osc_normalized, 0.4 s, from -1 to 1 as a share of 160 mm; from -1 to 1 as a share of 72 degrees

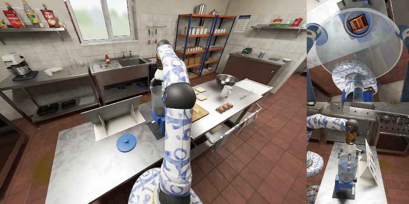R 485 -217 367, 0 0 -100, -81 -59 0, 128, tips 0 -71 148, 63 36 148, -62 37 148. Base. Camera 15 108 714, 69 -39 -61, -49 -87 0

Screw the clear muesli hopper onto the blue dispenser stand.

[0.001, -0.001, -0.003, 0.003, -0.003, -0.447, -0.59, 0.000, 0.000, 0.000, 0.000, 0.000, 0.000, 0.000, 0.000, 0.000, 0.000, 0.000, 0.000]
